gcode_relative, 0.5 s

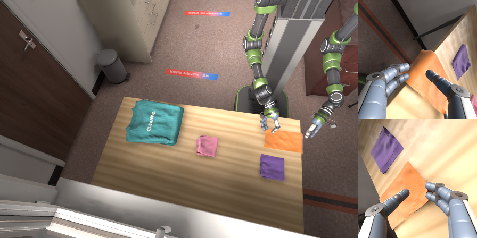R 503 -72 827, 55 13 -83, -54 -70 -46, 32, tips 0 -25 145, 12 24 146, -12 24 146. L 503 148 827, 54 -17 -82, 58 -63 51, 33, tips 0 26 146, 12 -24 147, -12 -24 147. Base. Camera 1071 -378 2022, -41 -19 -89, -20 97 -11

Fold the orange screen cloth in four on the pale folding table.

T1 G91 G1 X-9.4 Y-11.4 Z0.4 A0.0 B0.6 C0.0 S32.2
T2 G91 G1 X-7.5 Y10.9 Z0.4 A-1.0 B0.1 C-1.0 S33.2
